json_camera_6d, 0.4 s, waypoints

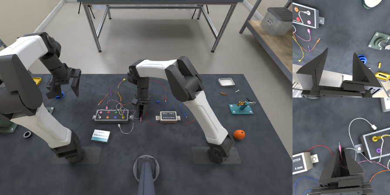R -28 97 694, -6 93 36, -100 -8 5, 18. L -360 -11 648, 5 58 81, -100 6 2, 75. Head 0 54. Camera 635, 0 -58 -81
{"right": {"position": [-0.028, 0.097, 0.694], "rotation": [-0.075, 0.356, -0.931, -0.995, -0.082, 0.049], "gripper": 0.018}, "left": {"position": [-0.360, -0.011, 0.648], "rotation": [0.039, 0.812, -0.582, -0.998, 0.060, 0.016], "gripper": 0.075}, "head": [0.001, 0.951]}

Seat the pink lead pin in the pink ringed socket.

{"right": {"position": [-0.026, 0.099, 0.692], "rotation": [-0.092, 0.343, -0.935, -0.993, -0.095, 0.063], "gripper": 0.015}, "left": {"position": [-0.360, -0.011, 0.649], "rotation": [0.039, 0.812, -0.582, -0.998, 0.060, 0.017], "gripper": 0.075}, "head": [0.002, 0.951]}
